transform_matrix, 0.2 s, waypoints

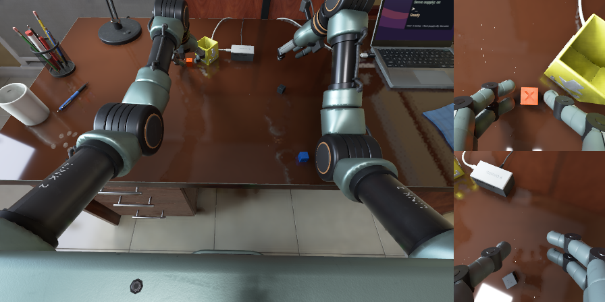R 718 -182 846, 48 22 -85, 42 -91 0, 42, tips 0 -31 145, 12 29 146, -12 29 146. L 784 146 772, 47 1 -88, 2 -100 0, 34, tips 0 26 146, 12 -25 146, -12 -25 146. Camera 122 1 1259, 51 1 -86, 2 -100 0
right matrix: 0.770 0.422 0.480 0.718 0.357 -0.907 0.224 -0.182 0.529 -0.001 -0.848 0.846; gripper: 0.042; thumb: 0.000 -0.031 0.145; index: 0.012 0.029 0.146; middle: -0.012 0.029 0.146
left matrix: 0.882 0.017 0.472 0.784 0.015 -1.000 0.008 0.146 0.472 0.000 -0.882 0.772; gripper: 0.034; thumb: 0.000 0.026 0.146; index: 0.012 -0.025 0.146; middle: -0.012 -0.025 0.146

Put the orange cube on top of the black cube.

right matrix: 0.770 0.422 0.479 0.718 0.357 -0.907 0.223 -0.182 0.529 -0.001 -0.849 0.846; gripper: 0.043; thumb: 0.000 -0.030 0.145
left matrix: 0.882 0.017 0.470 0.784 0.016 -1.000 0.006 0.146 0.470 0.002 -0.883 0.771; gripper: 0.025; thumb: 0.000 0.021 0.146; index: 0.012 -0.020 0.146; middle: -0.012 -0.021 0.146
